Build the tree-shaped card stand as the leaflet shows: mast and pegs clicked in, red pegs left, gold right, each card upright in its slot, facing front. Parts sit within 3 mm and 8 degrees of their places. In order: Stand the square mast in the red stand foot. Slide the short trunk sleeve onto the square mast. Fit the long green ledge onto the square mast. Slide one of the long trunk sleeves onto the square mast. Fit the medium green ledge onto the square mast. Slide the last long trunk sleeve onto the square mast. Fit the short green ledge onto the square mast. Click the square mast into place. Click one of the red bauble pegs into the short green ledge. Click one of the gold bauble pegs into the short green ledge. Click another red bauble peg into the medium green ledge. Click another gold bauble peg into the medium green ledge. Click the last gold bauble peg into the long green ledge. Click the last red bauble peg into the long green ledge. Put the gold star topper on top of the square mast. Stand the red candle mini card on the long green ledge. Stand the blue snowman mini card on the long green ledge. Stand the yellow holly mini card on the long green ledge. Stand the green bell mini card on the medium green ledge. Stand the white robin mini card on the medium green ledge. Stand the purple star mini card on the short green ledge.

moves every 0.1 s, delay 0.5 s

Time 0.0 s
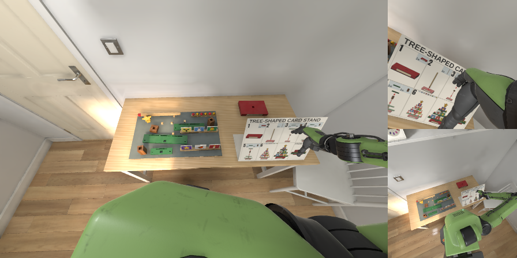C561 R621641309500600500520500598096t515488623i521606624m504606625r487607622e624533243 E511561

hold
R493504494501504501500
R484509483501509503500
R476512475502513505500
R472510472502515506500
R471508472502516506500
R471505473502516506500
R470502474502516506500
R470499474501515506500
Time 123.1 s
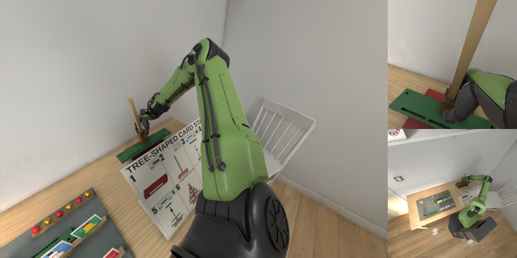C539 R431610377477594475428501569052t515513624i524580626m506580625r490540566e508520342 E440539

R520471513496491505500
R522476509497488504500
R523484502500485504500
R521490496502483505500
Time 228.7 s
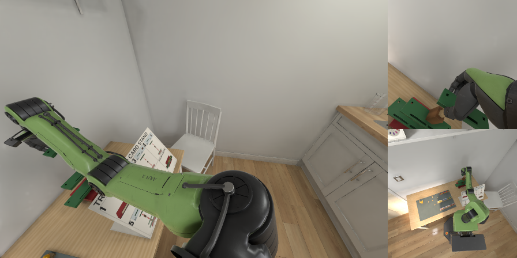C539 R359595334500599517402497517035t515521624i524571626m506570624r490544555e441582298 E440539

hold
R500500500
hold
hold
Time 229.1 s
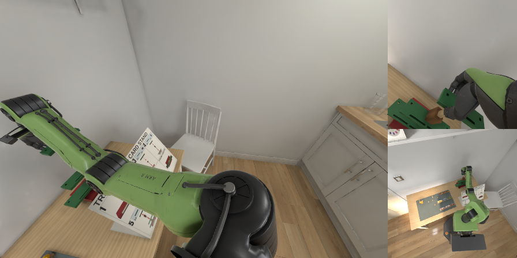C539 R359592334500599517402497517035t515521624i524571625m506570625r490544555e441580298 E440539

R500490500
R501480501
R504471505501502503500
R509470511502505506500
R518479520502508509500
R526492527503511511500
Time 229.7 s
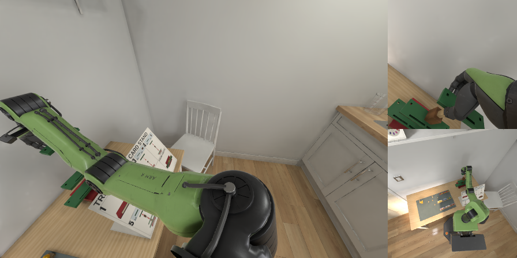C539 R359590334500599517402497517035t515521624i524571625m506570625r490544555e441579298 E440539

R531502529503512512500t500519496i499494499m500489496
R535506529503513512500t501521495i499493499m499488496
R538508527504513512500t501523494i499492498m499487495
R541508525504513512500t501524493i499491498m499486495
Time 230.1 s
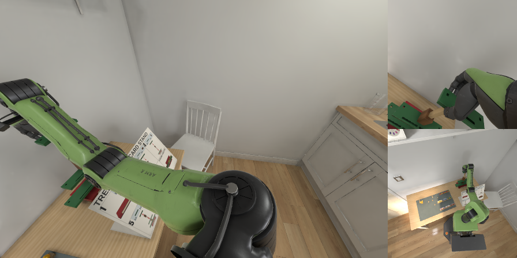C539 R363579339493598519404489524035t515521624i524571625m506570625r490544555e442578301 E440539

R543508523504513511500
R544508522504513511500
R545509522504513511500
R545508522504513512500
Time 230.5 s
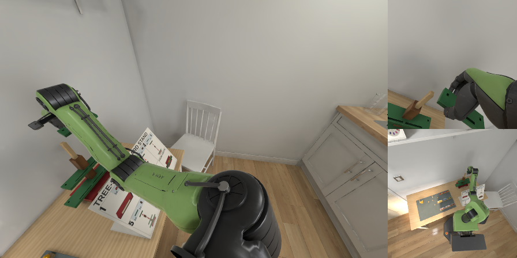C539 R377580350479594527414470540035t515521624i524571626m506570625r490544555e452595306 E440539

R545509524504513512500
R544510526504511512500
R540511527504510512500t500521495i499493499m500488496
R537513529504508511500t500517496i500495499m500489496
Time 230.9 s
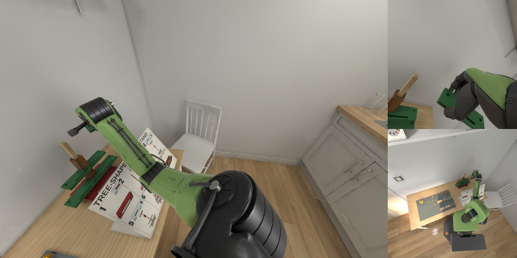C539 R395584360469588537430453553034t515521624i524571625m506570625r490544555e470610312 E440539

R533515531504506510500
R530517533503504509500
R529519536502502508500
R529519537501500506500
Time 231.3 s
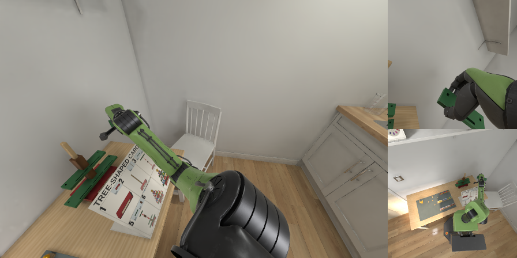C539 R414588372461579548450438560035t515521624i523571625m506570625r490544555e495617320 E440539

R530517535501498505500
R530514532500496505500
R528512526499493504500
R524509518497491502500
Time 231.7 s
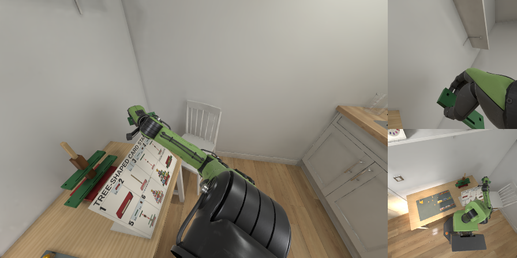C539 R427595386453571553462430560035t515521624i524571625m506570625r490544555e522612328 E440539

R517506503495488501500
R508503491494487500500
R502502490496491499500
hold
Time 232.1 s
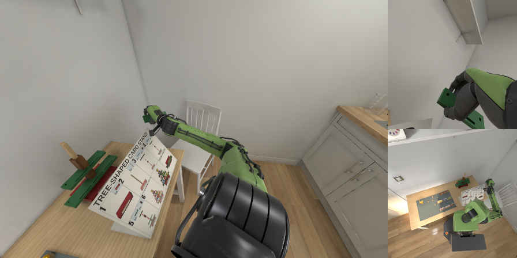C539 R439602400445568549463428558035t515521624i524571625m506570625r490544555e543597334 E440539

hold
hold
R500499500500500500500
R500495500
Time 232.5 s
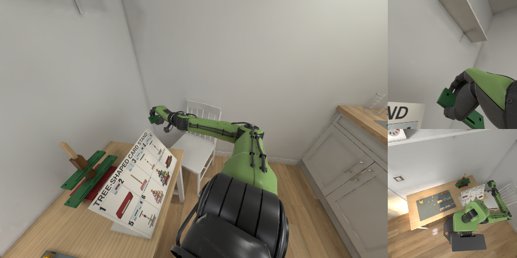C539 R444604399438570535454431556035t515521624i524571625m506570625r490544555e551582338 E440539

R500489500e501488501
R500482499e500481501
R500476499e500476501
R500473499e500473501
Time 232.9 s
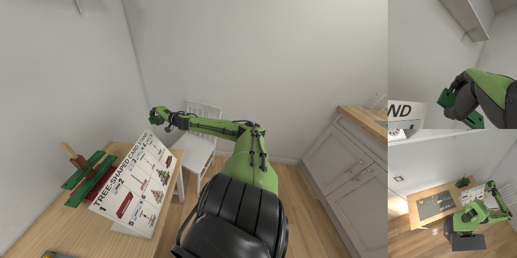C539 R444604398438570534453432556035t515521624i524571625m506570625r490544555e552581338 E440539

R500474499e500474501
R500477499e500476500
R500478500e500478500
R500478500e500478500
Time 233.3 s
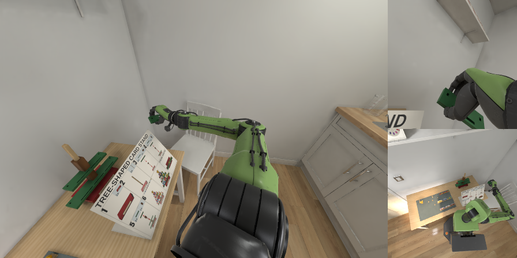C539 R444602399438571534453432556035t515521624i524571625m506570625r490544555e552579338 E440539

R500478500e500479500
R500477499e500478500
R500478499e500479500
R500483499e499484498
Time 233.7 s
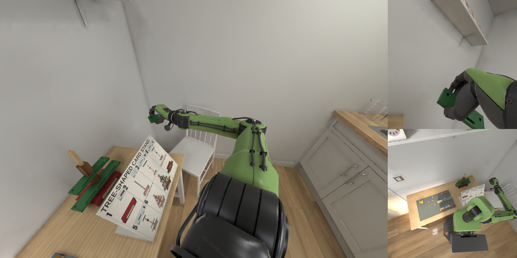C539 R444601398438571534453432556035t515521624i524571625m506570625r490544555e552578338 E440539

R500490500e499492498
hold
hold
hold
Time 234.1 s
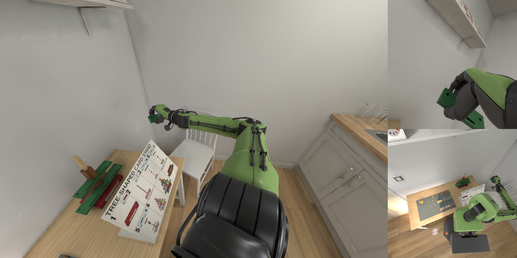C539 R444601398438571534453432556035t515521624i524571625m506570625r490544555e552578338 E440539

hold
hold
B500500502
B500500511
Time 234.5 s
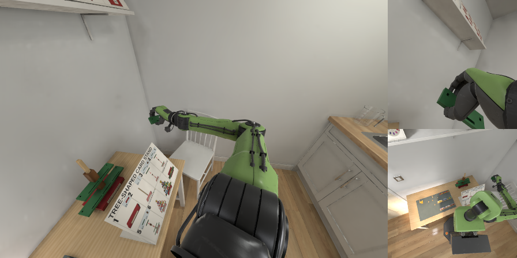C539 R444603398438571534453432556035t515521624i524571625m506570625r490544555e552580338 E440539

B500500526
R498499499 B500500542
B500500554
R498500498 B500500563
B500500570
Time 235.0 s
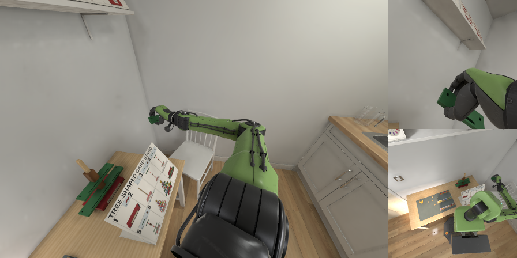C539 R444603399438570534454432556035t515521624i524571625m506570625r490544555e551580338 E440539

B500500572
R499499499 B500500571
B500500568
B500500561
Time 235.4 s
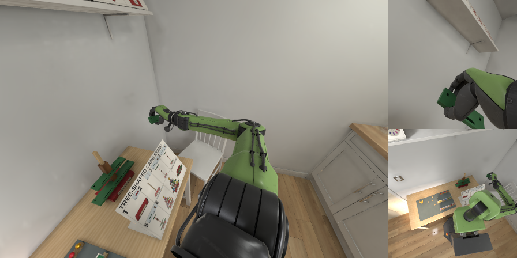C539 R443603398438570534454432556035t515521624i524571625m506570625r490544555e548580339 E440539

B500500551
R501499500 B500500538
B500500524
R502500501
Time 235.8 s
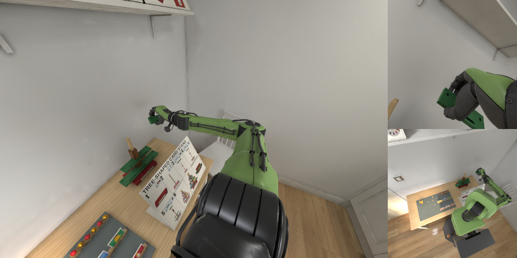C539 R443603398438570534454432556035t515521624i524571625m506570625r490544555e549581339 E440539

R502500501
hold
hold
hold
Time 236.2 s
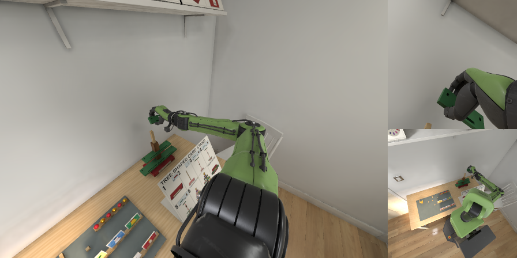C539 R443603398438571535453432556035t515521624i524571625m506570625r490544555e551580338 E440539

hold
R500499500
R500497500
R500496499e500496500
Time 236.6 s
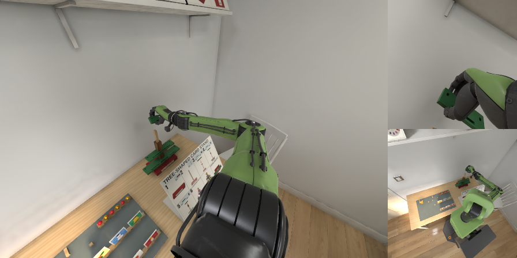C539 R444603398438571534453432556035t515521624i524571625m506570625r490544555e552580338 E440539

hold
hold
hold
hold
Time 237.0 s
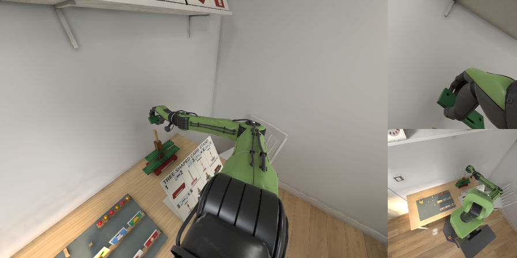C539 R444603399438571534453432556035t515521624i524571625m506570625r490544555e552580338 E440539

R510501507498498495500
R519501513496496491500
R517497513495495488500t500518496i499494499
R509494509494494487500t500521495i499493499m500488496
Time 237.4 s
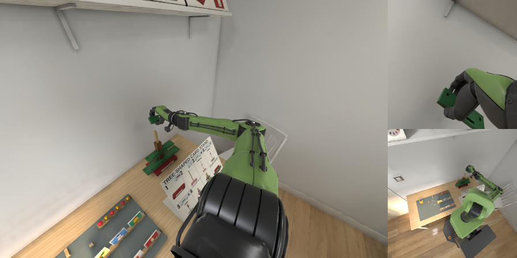C539 R444603398438571534453432556035t515521624i524571625m506570625r490544555e552580338 E440539

R500493504493494486500t500523494i499491498m500487495
R492494500492494486500t501524493i499491498m500486495
R485495495491494486500m499486495
R480498492491495485500
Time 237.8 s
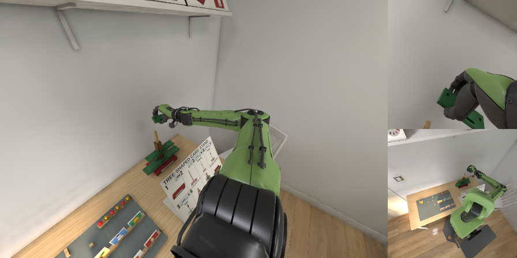C539 R449603402445578528444440557035t515521624i524571625m506570625r490544555e552563341 E440539

R475503488492495485500
R472507484492496485500t501522495i499493499m500487496
R472515482493498486500t501519496i499494499m500488496
R474523484495500487500t501517496i499495499m500489496
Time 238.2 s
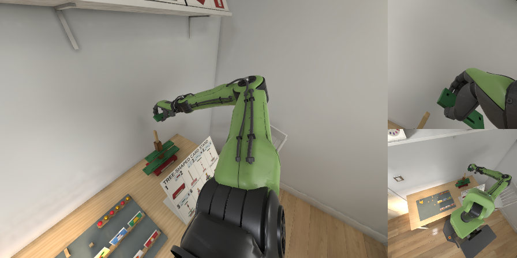C539 R448601402460591513428460557035t515521624i524571625m507570625r490544555e539536344 E440539

R482527489498502490500
R491526495501503493500
R497522499502502496500
R499516500502502497500
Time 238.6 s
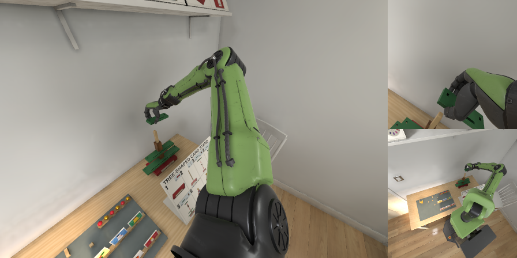C539 R438605395480598500419484556035t515521624i523571626m507571625r490544555e515523343 E440539

R499512500501502498500
R499509500501501498500m499489496
R499505500
hold
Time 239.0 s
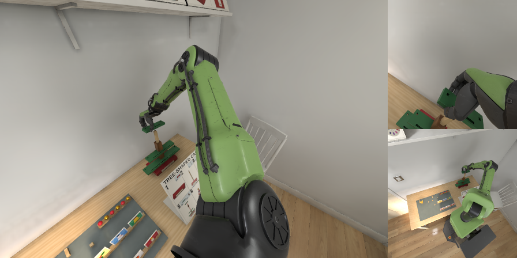C539 R433616392492600500419494559035t515521624i523571625m507571625r490544555e500524342 E440539

hold
hold
R501501500501500500500
R502503500502500500500
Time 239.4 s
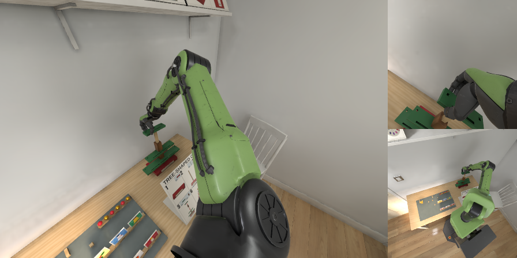C539 R433621392495600501420496560035t515521624i523572625m506571625r490544555e497525342 E440539

R501504500502500500500
R500504499
R499505499501500499500
R499506500
